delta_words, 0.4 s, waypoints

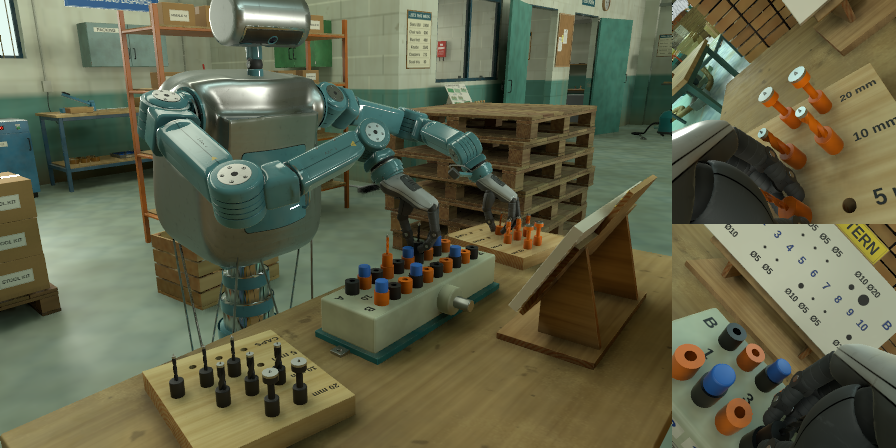R 153 323 969, 0 100 0, 81 0 -58, 10, tips 16 34 123, 24 59 125, 6 59 125. L 410 390 1285, -1 100 0, -88 -1 48, 11, tips 15 -34 123, 24 -60 125, 6 -60 125. Base. Camera 1238, -1 28 96, 100 2 0

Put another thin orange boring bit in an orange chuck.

R left 1 up 3 near 1 open 4t500498500i500503500m500503500 L left 8 up 37 near 14 tipaway 0 close 11t501485495i498507498m500506497 B500500500
